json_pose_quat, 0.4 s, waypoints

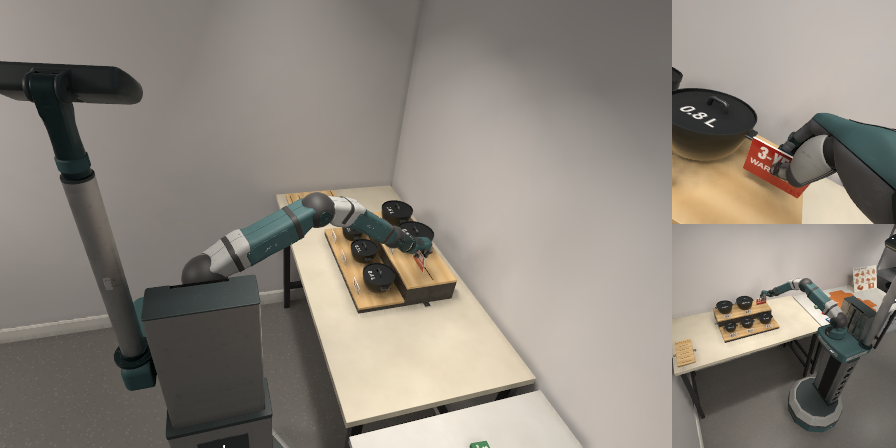R 296 -760 181, 30 -24 -92, -4 -97 24, 0, tips 16 40 124, 21 54 125, 4 53 125. Base. Camera -777 -62 1151, 78 -26 -57, -27 -96 7
{"arm": {"position": [0.296, -0.760, 0.181], "rotation": [0.124, 0.981, -0.002, 0.152], "gripper": 0.000, "thumb": [0.016, 0.040, 0.124], "index": [0.021, 0.054, 0.125], "middle": [0.004, 0.053, 0.125]}, "base": [0.000, 0.000, 0.000]}

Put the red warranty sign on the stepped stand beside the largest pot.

{"arm": {"position": [0.283, -0.800, 0.170], "rotation": [0.144, 0.981, 0.008, 0.133], "thumb": [0.016, 0.050, 0.120], "index": [0.021, 0.047, 0.122], "middle": [0.004, 0.051, 0.123]}}
